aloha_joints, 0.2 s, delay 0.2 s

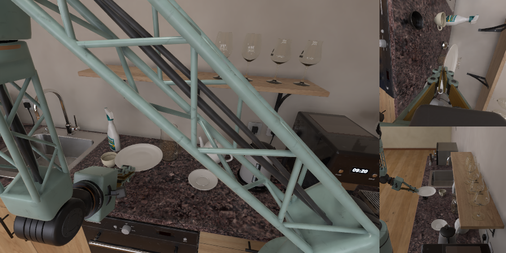R joints -1 44 136 -89 65 89, 558 -295 228, 0 -90 -43, 0 -43 90, 3. Torso joints 285. Base. Camera 272 209 714, 11 -88 -46, -99 -15 5
[-0.018, 0.760, 2.375, -1.547, 1.126, 1.559, 0.02, 0.285, 0.000, 0.000, 0.000]

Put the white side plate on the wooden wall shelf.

[0.011, 0.578, 2.373, -1.495, 1.152, 1.357, 0.00, 0.285, 0.000, 0.000, 0.000]
